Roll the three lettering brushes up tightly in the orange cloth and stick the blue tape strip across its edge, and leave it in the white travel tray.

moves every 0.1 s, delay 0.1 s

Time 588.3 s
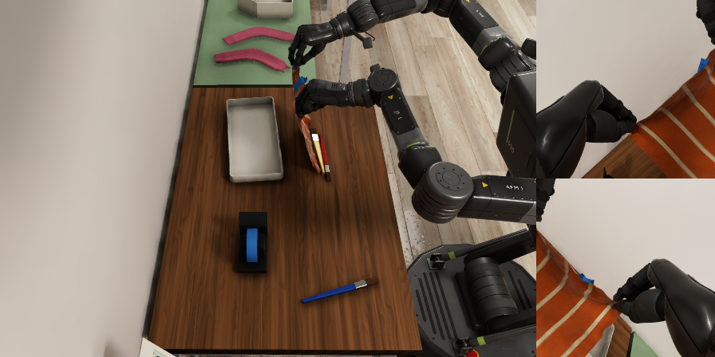C547 R517713557445583489423445468000t516542625i525549625m505548626r490543556l478542551e631690606 L519713506445583506580555476000t514455624i523449626m503454624r490457556l478458551e585694419

R495491499 L495493499
R499487499 L499490499
R502484499 L501488499
R504482499 L503486499e502490501
R504482499 L503486499
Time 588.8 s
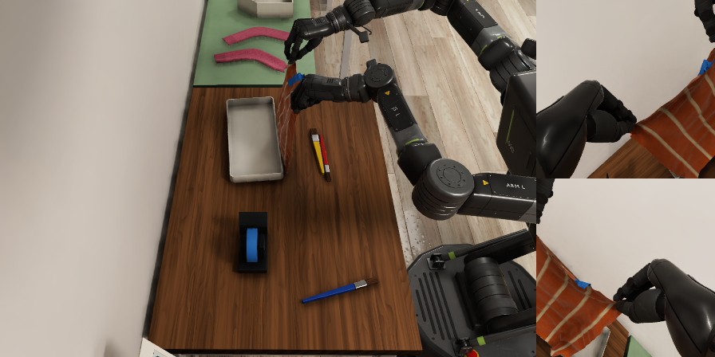C547 R516707557445583489423445469000t516542625i525549625m505548626r490543556l478542551e630688606 L518708506445583506580555476000t514455624i523449626m503454624r490457556l478458551e585691420

R503482499 L503486499
R503486499 L503487499
L503487498
L503488499
R501498499
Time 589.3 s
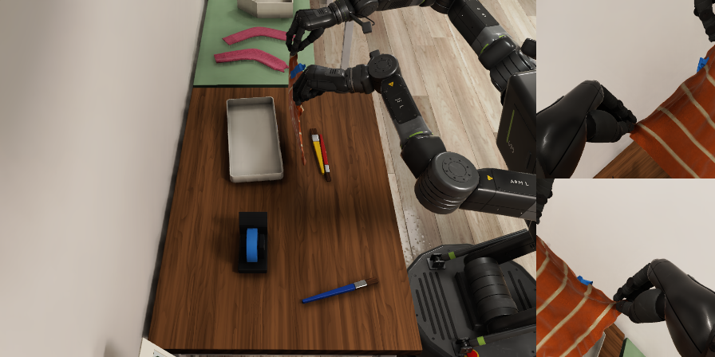C547 R517701557445583489423445469000t516542625i525549625m505548626r490543556l478542551e631686605 L519702506445583506580555476000t514455624i523449626m503454624r490457556l478458551e586688420

L501497499
hold
hold
hold
hold
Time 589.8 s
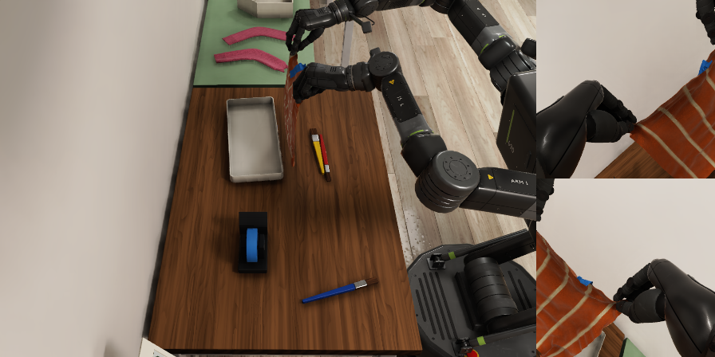C547 R516701557445583489423445469000t516542625i525549625m505548626r490543556l478542551e631686605 L519701506445583506580555476000t514455624i523449626m503454624r490457556l478458551e586687420

hold
hold
R503499496 L503499497
R512498486500500498500e502494499 L511499486500500498500
R521497474500500495500 L520498474500500496500
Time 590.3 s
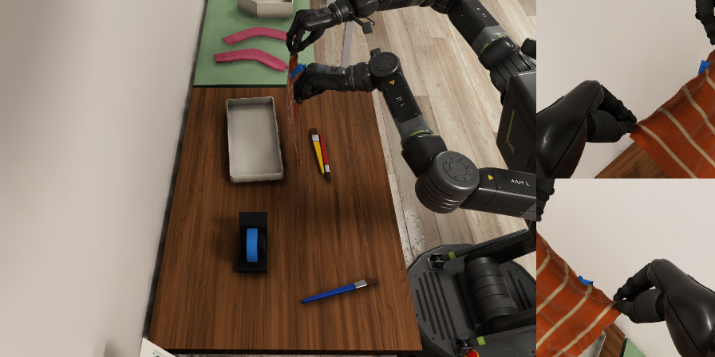C547 R518702555446584489422446469000t516542625i525549625m505548626r490543556l478542551e631686605 L521702504446584506581554476000t514455624i523449626m503454624r490457556l478458551e586687418

R525496467501500494500 L525496467500500494500e504495467
R525497467501499494500 L526497467500500494500e505495469
R525498469501499494500 L526498469500501494500e506497470
R525499469500500494500 L525498469500501494500e507499469
R525498468500500495500 L525497468500500494500e508499470
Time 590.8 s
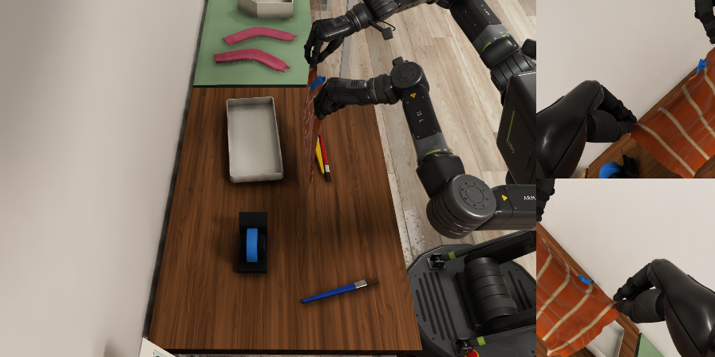C547 R531701539455589490417454468000t516542625i525549625m505548626r490543556l478542551e631681604 L534701488454589507585546476000t514455624i523449626m503454624r490457556l478458551e589686400

R525498467501499494500 L525499468500500494500e509499472
R525497468501499494500 L525498469500501494500e511497472
R526497468500499494500 L525498468499501494500e512499471
R525498469500499494500 L525498468499500494500e512501473
R525497468501499494500 L525498468500500494500e514501473
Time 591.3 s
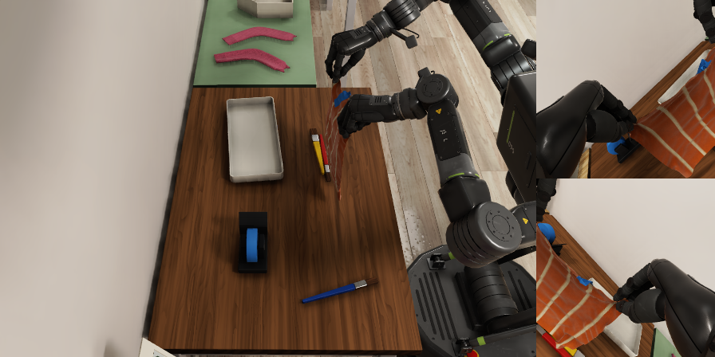C547 R545701522465593490413464467000t516542625i525549625m505548626r490543556l478542551e629674600 L547701471464593507589537475000t514455624i523449626m503454624r490457556l478458551e595686385

R525498468501500494500 L525498468500501494500e516501472
R525498468500500494500 L525498468500501494500e517502472
R525498468500499494500 L525498468500500494500e518502473
R525498469501499495500 L525498469500500494500e519502475
R525499471501499495500 L524498471500501494500e520502476
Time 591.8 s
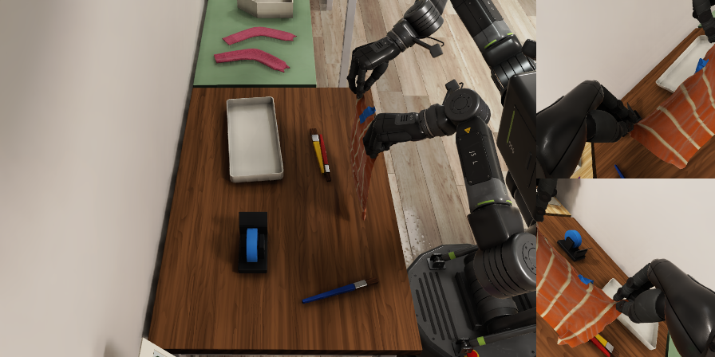C547 R558700506475596491410473465000t516542625i525549625m505548625r490543556l478542551e624663592 L560700454473596507593528474000t514455624i523449626m503454624r490457556l478458551e605687369

R523500474500499495500 L523500473500501494500e521502476
R519500480500500495500e491493488 L520500479500500495500e517502482
R516499484500500496500e488500491 L517500484499500496500
R516500487500500496500 L516500486499500496500
R516501488500500497500 L516500487500500496500
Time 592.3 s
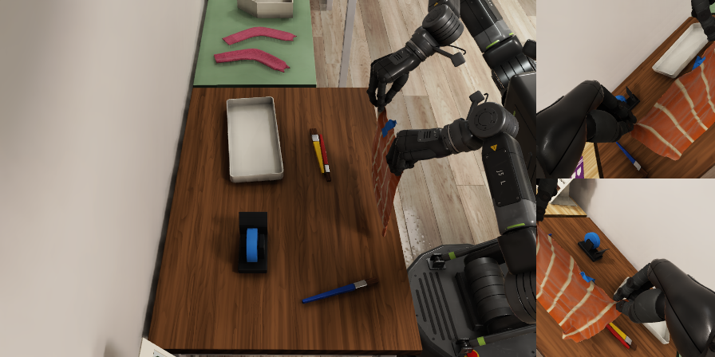C547 R568701495483598491408481465000t516542625i525549625m505547625r490543556l478542551e620659585 L571701443481598507594520474000t514455624i523449626m503454624r490457556l478458551e613688360

R516500487500500497500 L517500486500500496500
R516500487500500496500m500489494 L517500486500500497500
R516500487500500496500 L516500487500500497500
R515500488500500497500 L515500488500500496500
R510500493 L510500493
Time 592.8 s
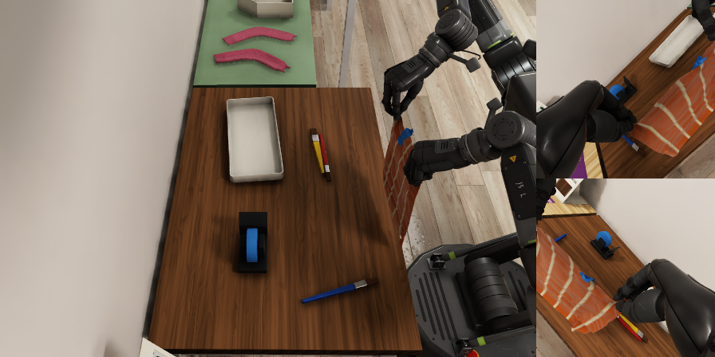C547 R576701488489599491407486465000t516542625i526549625m506548626r490543556l478542551e618655580 L579702436488599508595514474000t514455624i523449626m503454624r490457556l478458551e620690354

hold
hold
R500500502 L500500501
R498505501 L498505500
R496511500 L496511499
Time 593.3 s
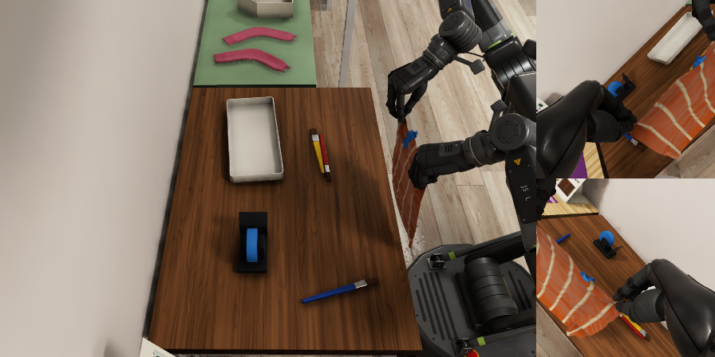C547 R577703488489599491407487465000t516542625i526549625m506548626r490543556l478542551e618655579 L579703435488599508596513474000t514455624i523449626m503454624r490457556l478458551e621690354

R494514500 L495514499
R494514501 L494514500
R492514501e495504499 L492514500
R490514501e494504498 L490514500
R488514500e492505497 L488514500
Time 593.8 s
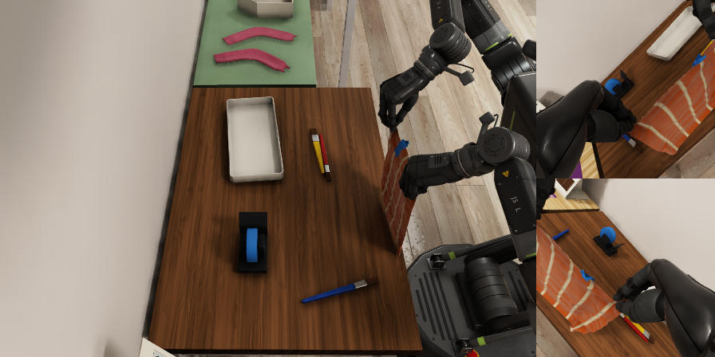C547 R572711488489599491407487465000t516542625i526549625m506548626r490543556l478542551e614658579 L575711435489599508596513474000t514455624i523449626m503454624r490457556l478458551e621695353

R487514500 L487514500
R487514500 L487514500
R487514500 L487513499
R486514500 L486513499
R486514500 L486514500
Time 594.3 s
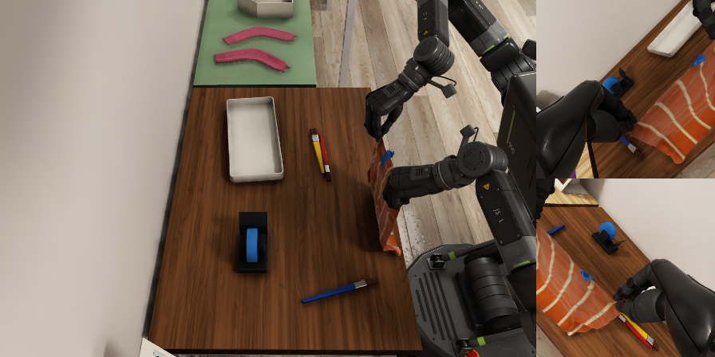C547 R565719487489599491407487465000t516542625i526549625m506548626r490543556l478542551e609662577 L567719434489599508596513474000t514455624i523449626m503454624r490457556l478458551e620700353

R486514500 L486514500
R486514500500500500500 L486514500
R484515500500500499500 L484515500500500499500
R483516500500499499500e491507495 L483516499e496505503
R482516500500499498500 L482515499500501499500
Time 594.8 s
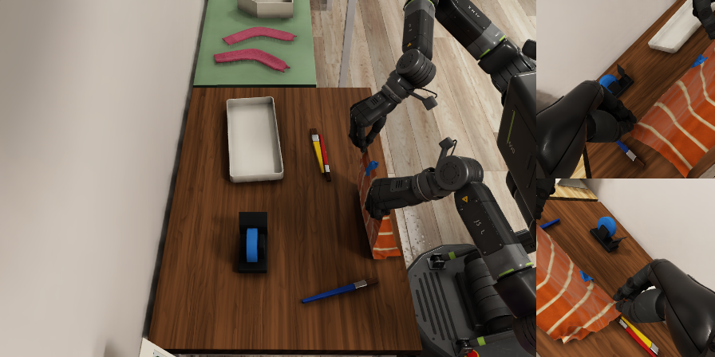C547 R556727487491599491407488465000t516542625i526549625m506548626r490543556l478542551e604666575 L558728434490599508596512474000t514455624i523449626m503454624r490457556l478458551e618704354

R482515500 L482515499500501498500
R481516500500500498500 L481516499
R481516500 L481516500500500499500
R482516499500500498500 L482516500500500498500
R482515500 L482515499500500498500
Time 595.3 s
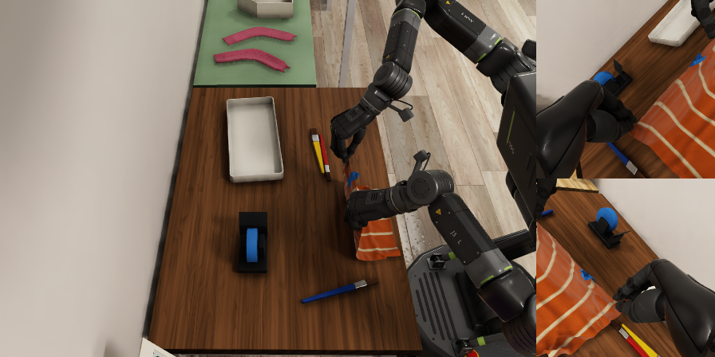C547 R545736486495600492407492464000t516542625i526549625m506548626r490543556l478542551e598672572 L548737433494600508596508473000t514455624i523449626m503454624r490457556l478458551e615708356

R482515500500499499500 L482515499501501499500
R482516500500499498500e491509492 L482516499500501499500
R482516500e491508491 L482516500500500498500
R481515500500500499500 L482516500500500498500
R482515500500499498500 L482514499500500499500
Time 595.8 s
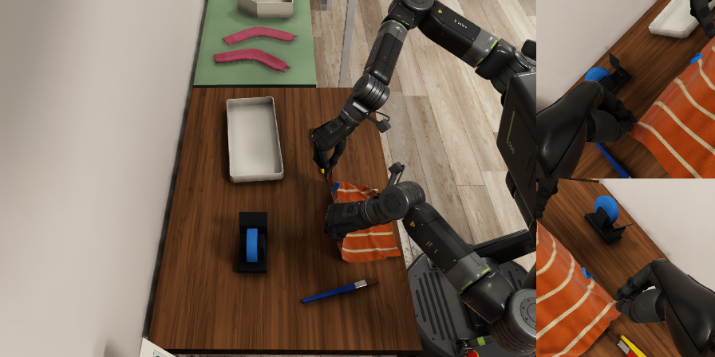C547 R535745486498600492407495463000t516542625i526549625m506548626r490543556l478542551e594677568 L538745433498600508596505472000t514455624i523449626m503454624r490457556l478458551e611711360

R482518500 L482517499500500498500
R481516500500500499500 L481516499
R481515500500500498500 L481516500500501499500
R482515500 L482516500500501499500
R483515500500500499500 L483514499500501498500
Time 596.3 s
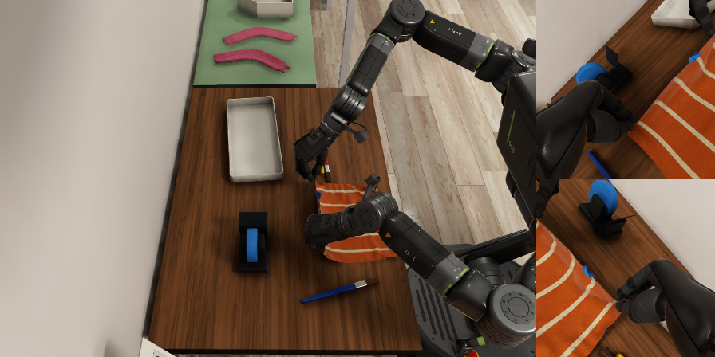C547 R525755485502600492407499462000t516542625i526549625m506548626r490543556l478542551e589684563 L528755432501600508596501471000t514455624i523449626m503454624r490457556l478458551e606715365

R485513500500500499500 L485512500
R488509499e495508492 L488509500
R491507500e496506493 L491507500e495501505
R493505500e497504494 L493505499
R493504500 L493503500
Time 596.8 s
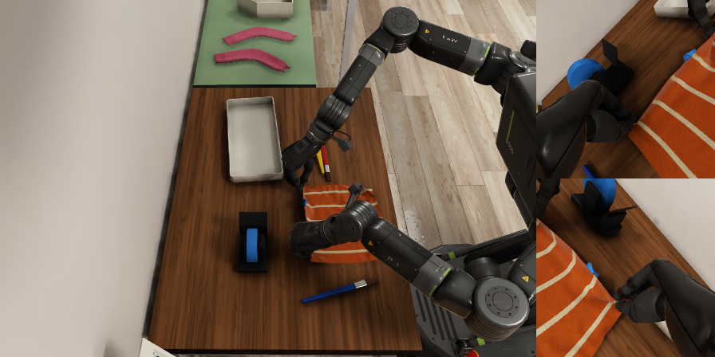C547 R518760485503600492407500462000t516542625i526549625m506548626r490543556l478542551e586688558 L521760432503600508595500470000t514455624i523449626m503454624r490457556l478458551e603717369

R493506501 L493506500
R492505501 L493506500
R493505500 L493505500
L496502500
R500500501
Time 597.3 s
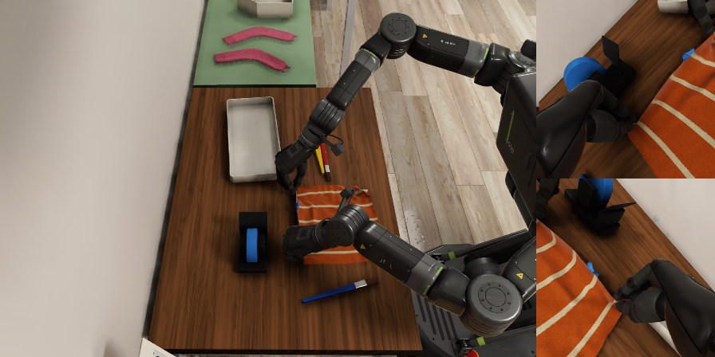C547 R514763485503600492407500462000t516542625i526549625m506548626r490543556l478542551e584691556 L517764432503600508595500470000t514455624i523449626m503454624r490457556l478458551e601718372

hold
hold
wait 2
L501498501
R501499502 L501498502
hold
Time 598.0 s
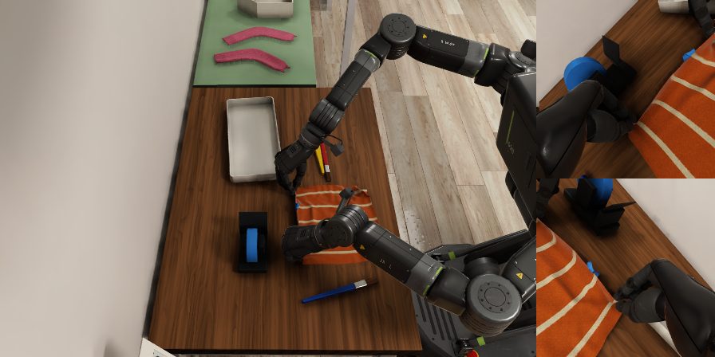C547 R514763485503600492407500462000t516542625i526549625m506548626r490543556l478542551e585691556 L517763432503600508595500470000t514455624i523449626m503454624r490457556l478458551e601718372

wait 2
Lt503480491
Rt501514494i497495498m499495496r500499502l500499501 Lt502488495i499507497m503502497r500501502l500501501
Rt499499498i498505500m500507498r500499504l500499503 Lt501504499i501495500m503492500r500502506l501501503
Rt499489500i499516502m500516500r500497507l501498507 Lt501515500i501488500m503484501l501502507
Rt499486500i499515500m500516499r500498508l501499505 Lt499518501i500484500m502483501l500501505
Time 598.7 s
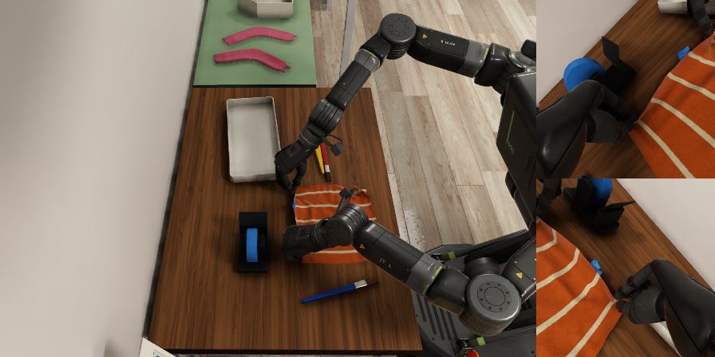C547 R514763485503600492407500462000t516541623i524555626m506554625r490541560l478540554e585691557 L517763432503600508595500470000t517457623i524444626m505447624r490459561l479460554e601718372

Rt499486501i499511499m500513500 Lt498519501i499489498m502484501r500500502
Rt500494500i499503498m500504500r500500502l500500502 Lt499507500i499496499m501494500r500500502l500500502
Rr500500501 Lt500501500m499500500r500500502
Rt500501500i500499500 Lm499502500r500500502
Rr500500501l500500501 Li500501500m500502500r500500502l501500501
